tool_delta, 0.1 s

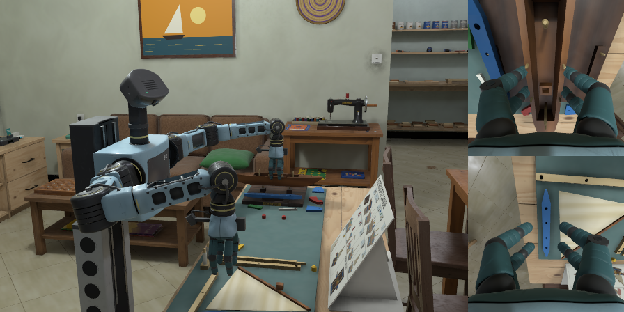R -33 527 1094, 0 100 0, 18 0 98, 39, tips 19 -28 131, 19 27 131, -19 28 131, -19 -27 131. L 178 580 2092, 0 100 0, 21 0 98, 48, tips 19 31 130, 19 -33 131, -19 -33 131, -19 32 131. Base. Camera 687, 0 23 97, 100 2 0

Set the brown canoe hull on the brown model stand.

R500500500500500500501t500500500i500500500m500500500r500500500 L500500504501499501485t500474492i500541483m500541483r500460483 B500500500
